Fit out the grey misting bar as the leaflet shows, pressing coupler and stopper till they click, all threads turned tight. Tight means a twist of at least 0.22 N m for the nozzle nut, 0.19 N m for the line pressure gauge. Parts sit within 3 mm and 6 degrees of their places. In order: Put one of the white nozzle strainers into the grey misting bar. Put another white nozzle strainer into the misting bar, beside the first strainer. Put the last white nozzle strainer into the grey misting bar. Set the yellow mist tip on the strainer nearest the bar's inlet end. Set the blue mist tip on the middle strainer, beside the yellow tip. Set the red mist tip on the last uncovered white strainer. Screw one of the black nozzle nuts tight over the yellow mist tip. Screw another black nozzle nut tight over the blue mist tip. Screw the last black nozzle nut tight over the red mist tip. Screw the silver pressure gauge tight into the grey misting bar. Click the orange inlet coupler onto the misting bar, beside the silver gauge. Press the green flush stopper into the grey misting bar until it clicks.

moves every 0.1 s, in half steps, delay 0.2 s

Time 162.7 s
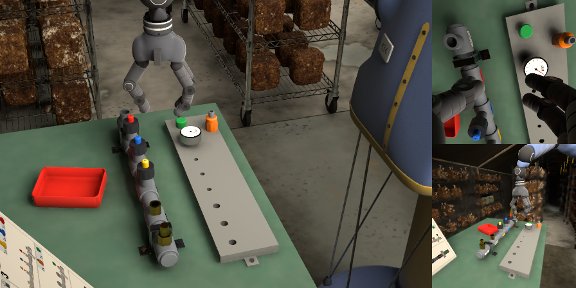C536 R473690551500600499600500510054t500462676i515538678m485538678e494561650

R529506507502394501500e508490501
R528510506502396501500e507492498
R524510505500398500500e507492498
R526510504500400500500e504492500
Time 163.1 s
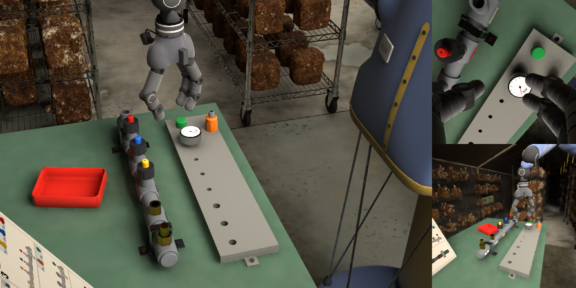C536 R479692552500600499564501577054t500462676i515538678m485538678e497557650

R526512505502400501500e501494496
R522512504501400503500e501496496
R520512503500398500500e503496497
R518512503500398500500e502494494
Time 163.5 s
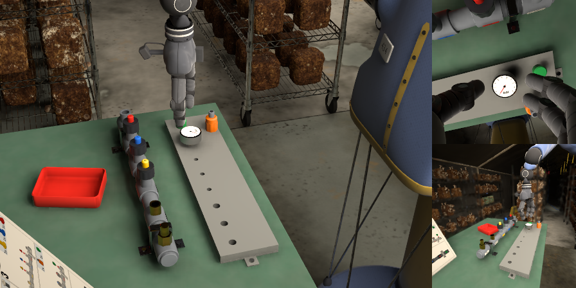C536 R483695554500600500495500600054t500462676i515538678m485538678e498555648

R515512501500398500500e501496492
R511512500500402500500e494508498
R508510501500410500500e470550523
R506508500500422500500e460566532
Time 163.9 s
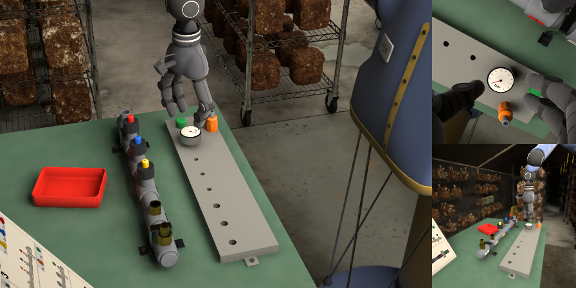C536 R487699554501600500422500562054t500462676i515538678m485538678e499553646

R504508501500446500500e472544517
R503506499501468503500e489516502
hold
R505498498500496500500
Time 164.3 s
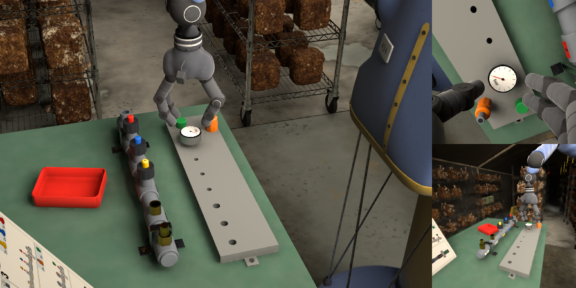C536 R487701555501600500402501518054t500462676i515538678m485538678e494561650

hold
hold
hold
R501500496
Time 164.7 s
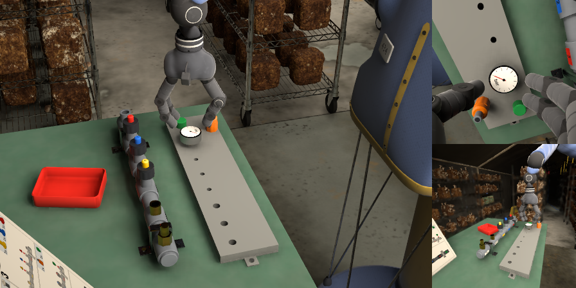C536 R488701555500600500401500514054t500462676i515538678m485538678e494562650

R505512493
R505526493501498503500
R504534495
R503530497
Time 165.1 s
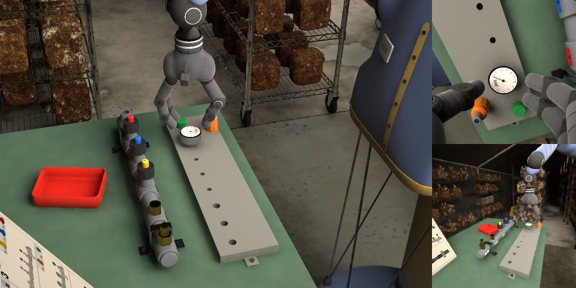C536 R488702554500600500401500514054t500462676i515538678m485538678e493562649

R503524499
R503514499e493510497
R503506499
hold
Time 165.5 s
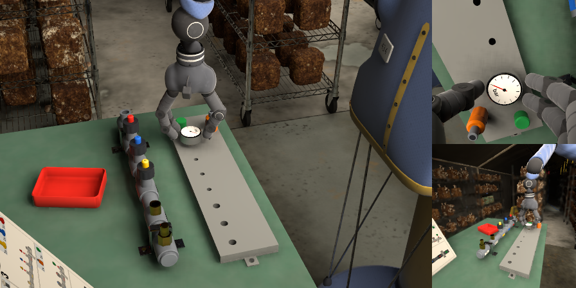C536 R488709554500600500401500513054t500462676i515538678m485538678e489566646

hold
hold
R503496499t500507500i500492500m500492500
Rt500500501i500499500m500499500
Rt500505499i500496499m500496499
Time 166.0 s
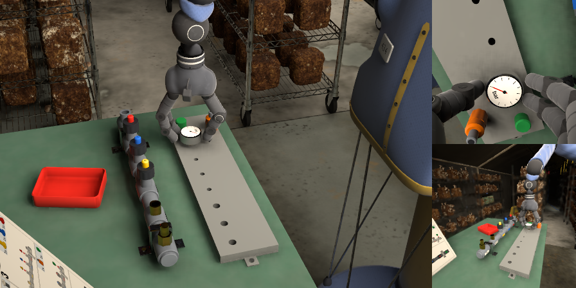C536 R488710554499600500401499513053t500462676i515538678m485537678e489566646

Rt500510498i500492499m500492499
Rt500515496i500489498m500489498
Rt500512497
R503494499t500513497i500489498m500490498
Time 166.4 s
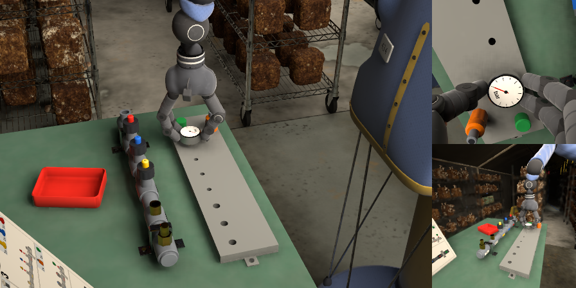C536 R488710554499600500401499513042t500468676i515532678m485531678e489566646

R503488499
R503480499
R503474499
R502460490
R499440474e520470493
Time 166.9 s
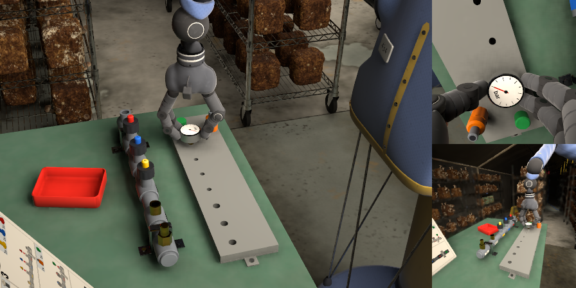C536 R488708554499600500401499513041t500468676i515532678m485531678e490565647

R493430450e519462471
R488434423e510466444
R485448404501500498500e498478425
R481460397e494486414
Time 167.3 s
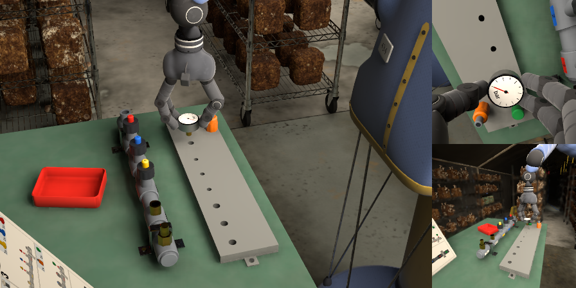C536 R487697549499600500401499513041t500468676i515532678m485531678e494559644

R481470392e491492409
R483476391e490498407
R483482391e490504407
R481488390e491510405
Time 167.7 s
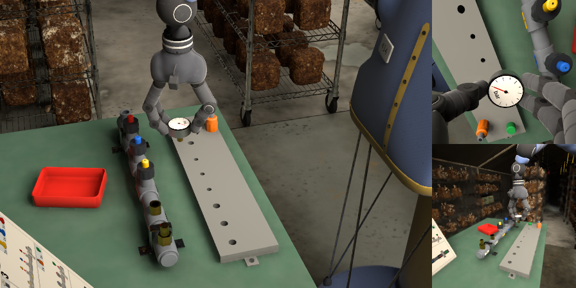C536 R483689528500600501401500513041t500468676i515532678m485531678e493554626

R481494390e494514404
R481500390e494518402
R486508407e493522416
R489516432497502501500e492524437
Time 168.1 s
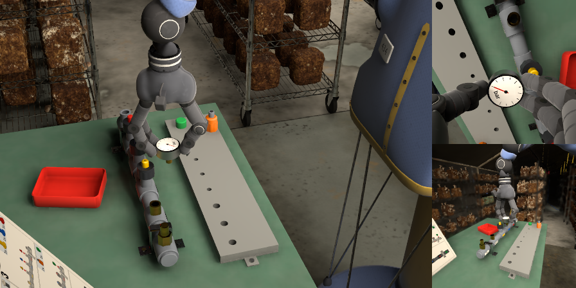C536 R478686504501600501401500513041t500468676i515532678m485531678e492555604

R494514459
R499508485
hold
hold
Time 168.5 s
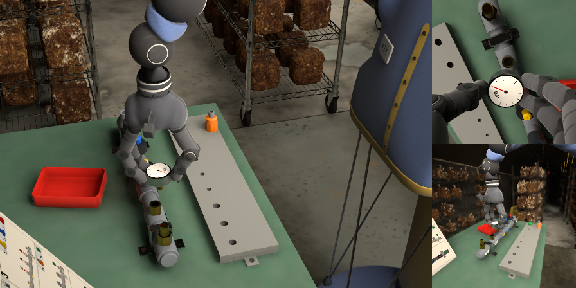C536 R475689489501600501401501514041t500468676i515532678m485531678e491559590

hold
R499498487
R496500477
R495504473
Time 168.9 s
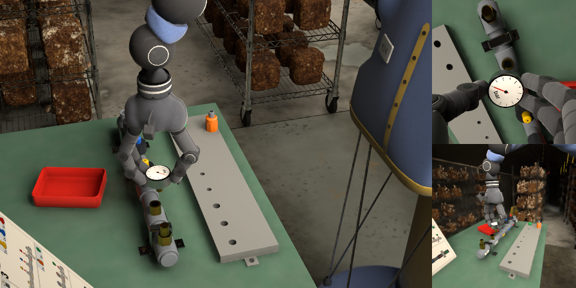C536 R475690489500600500401500514041t500468676i515532678m485531678e491559590

R496506477
R499508485
R501506492
R501506496
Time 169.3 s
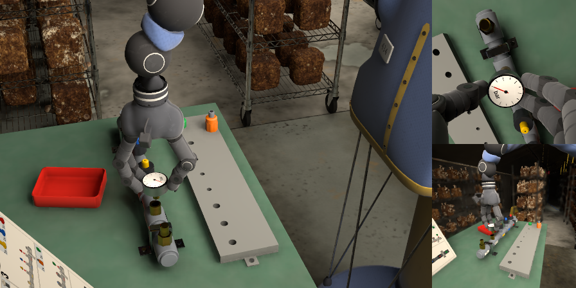C536 R474691484500600500401500514041t500468676i515532678m485531678e491560585

R503506499
R503506499
R503506499
R503506499
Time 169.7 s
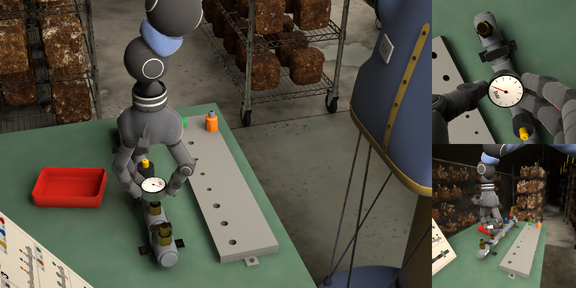C536 R473693483500600500401500514041t500468676i515532678m485531678e490562584

R503506499
R503504499
hold
hold
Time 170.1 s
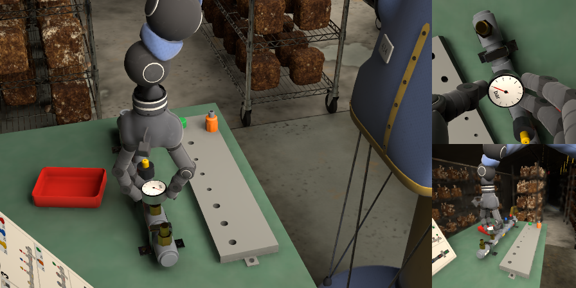C536 R473695483500600500401500514041t500468676i515532678m485530678e490563584

R503498499500542500500
R501498498501586498500
R501500498501602498500
R501500498501602498500
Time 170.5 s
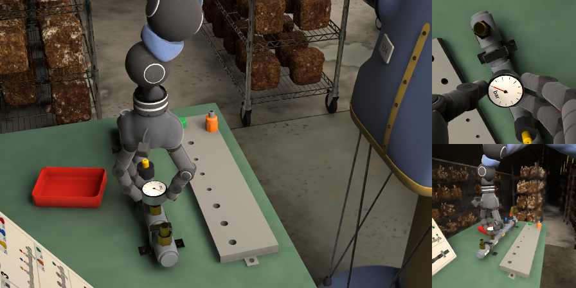C536 R473695483500600500406500534041t500468676i515532678m485530678e487566585

R501500498500602500500e476538506
R501498498500600500500
R501498498500602500500
R500500500498600499500
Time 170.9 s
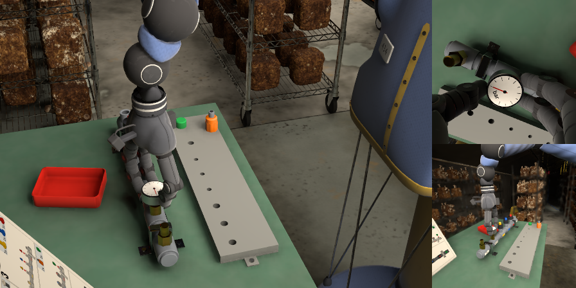C536 R473695483500600500446500584041t500467676i515531678m485530678e483572586

R500500500498600499500e480536507
R500498500501600498500
R500498500501600498500
R500498500500600500500
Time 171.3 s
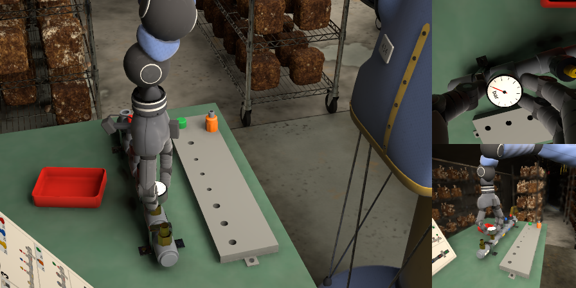C536 R473695483500600499517501598041t500467677i515531678m485530677e479579588

R499500502500602500500e486530503
R499498502500602500500
R501498503500600500500
R501500503500596500500
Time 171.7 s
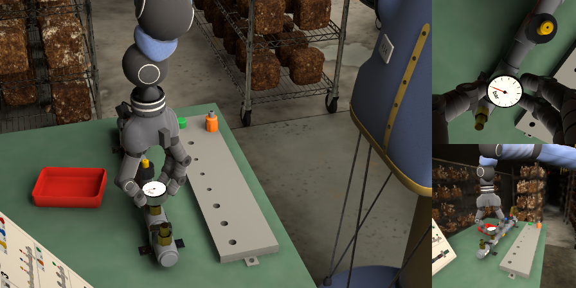C536 R473695483501600499579500561041t500467677i515531678m485530678e476586589

R501498503500592500500e491524501
R503498503502590501500e503494497
R503498503502588501500e506488496
R503498503500588500500
